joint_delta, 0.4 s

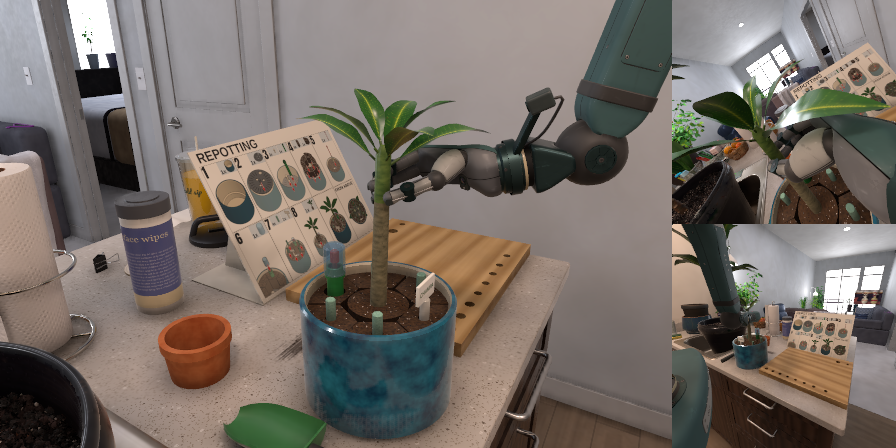R joints -52 26 140 -63 80, 366 443 1185, 1 96 -27, 100 -1 0, 13, tips 16 30 125, 24 59 125, 6 59 125. Torso joints 790. Base. Camera -84 759 1358, 82 -45 -36, -49 -87 -3

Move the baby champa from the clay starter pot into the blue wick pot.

R500500500501500529t499483500i501516500m500521500 B500500500
